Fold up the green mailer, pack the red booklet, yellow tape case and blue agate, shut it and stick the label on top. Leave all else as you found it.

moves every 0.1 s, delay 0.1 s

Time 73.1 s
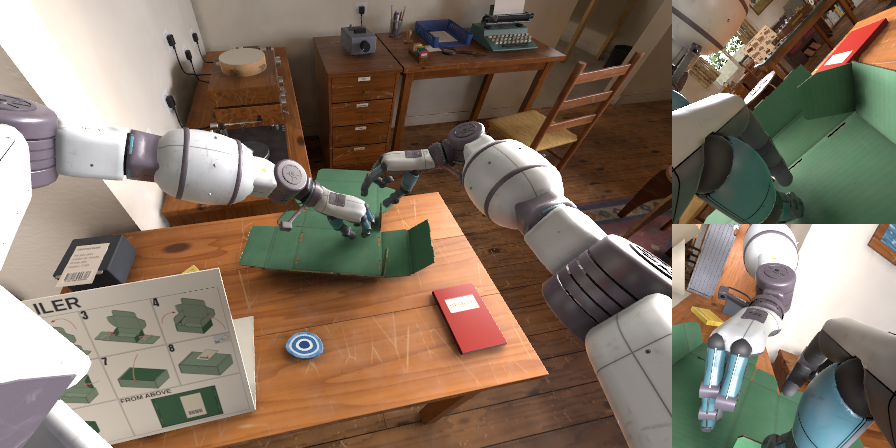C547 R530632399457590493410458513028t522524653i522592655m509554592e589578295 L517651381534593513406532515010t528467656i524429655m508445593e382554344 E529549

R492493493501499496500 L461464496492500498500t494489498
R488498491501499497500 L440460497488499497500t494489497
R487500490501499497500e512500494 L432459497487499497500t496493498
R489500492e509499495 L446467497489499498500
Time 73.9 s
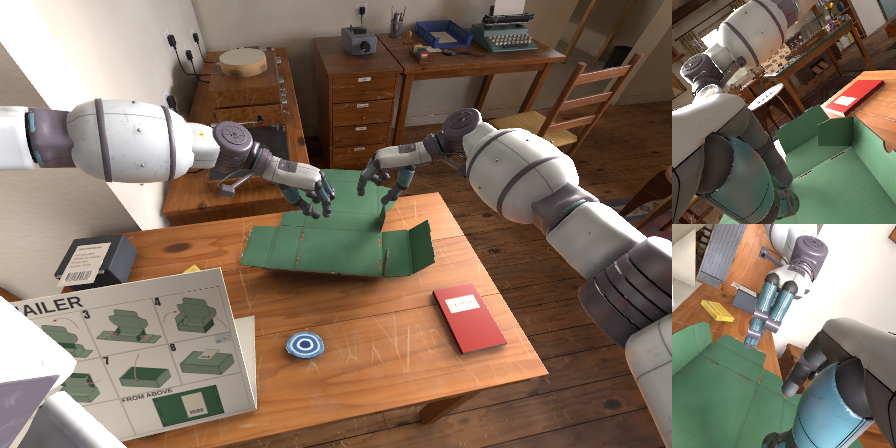C547 R526629395464593495407465511028t522525653i522592655m509554592e595577293 L491629379537593498407537507000t521456654i524429655m508445593e361546329 E529548

hold
hold
R499500498
R499500497 L499501500
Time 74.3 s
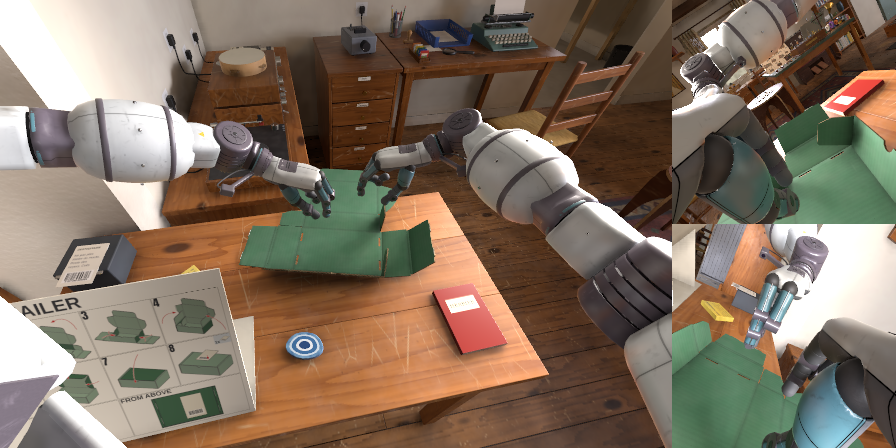C547 R526629395464593494407464511028t522525653i522592655m509554592e596577293 L491629379537593497407537507000t521456654i524429655m508445593e362546329 E529548

R499500497 L499502500
hold
hold
hold
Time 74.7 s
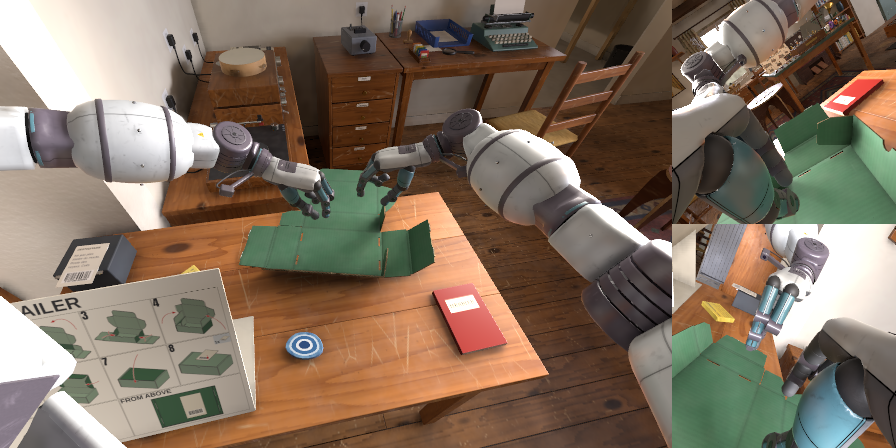C547 R526629394464593494407464511028t522525653i522592655m509554592e596577292 L491630379537593497407537507000t521456654i524429655m508445593e361546329 E529548

R492502495502500500500t500503500i500497500 L495499493500500498500t500502500i500497500
R484505489503500499500t500506500i501494500 L490497484499500497500t500506500i499493500
R474508482505500498500t500509500i501491500 L483496474499500495500t500509500i499490500
R467510478506500498500t500511500i501490500e513511487 L479493467499500493500t500511500i498489500
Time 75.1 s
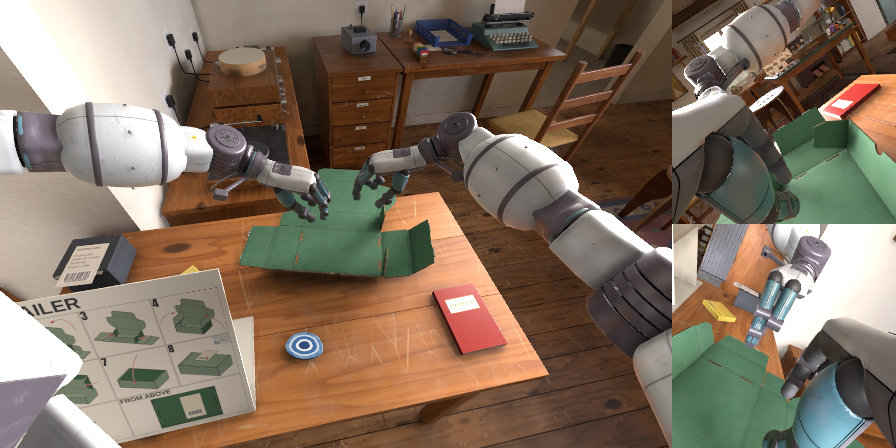C547 R520631391465594498407465510019t522530653i523586655m509554592e599580289 L488629374540591497409541507007t521461654i524422655m508445593e357545324 E529549

R463517478505500499500t500511500i501489500e507513489 L474493461500500492500t500511500i498489500
R464523482503500500500t500510500i501489500e499516492 L473493457499501492500t500511500i498490500
R466527486t500502499i500497499e491518496 L474498456499501491500i499493500
R468529489t501511497i502489497m500500498e488518498 L476504458499501491500
